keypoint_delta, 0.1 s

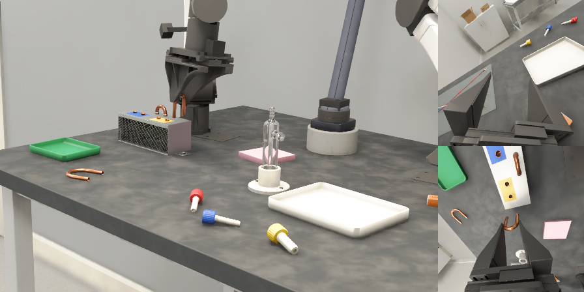R -67 246 1328, -9 99 -7, 75 11 65, 30. L 331 247 988, -73 34 -60, -32 60 73, 75. Camera 362, 1 25 97, 100 -2 0

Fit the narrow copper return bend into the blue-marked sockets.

R483476502497499501499500479
